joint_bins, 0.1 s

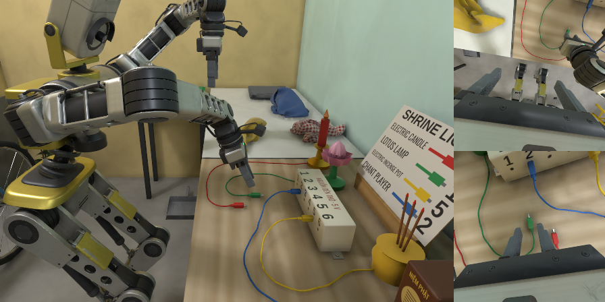R joints 109 21 -118 101 -103 62 -96, 508 -63 59, 42 1 -91, 2 -100 0, 32. L joints 134 27 -103 91 -51 98 -117, 392 95 308, 0 0 -100, 0 -100 0, 110. Torso joints 282. Base. Camera 463 -799 478, -3 91 -41, 100 4 1

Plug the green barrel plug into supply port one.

125 127 127 125 126 126 128 73 128 128 128 128 128 128 128 255 128 128 128 128
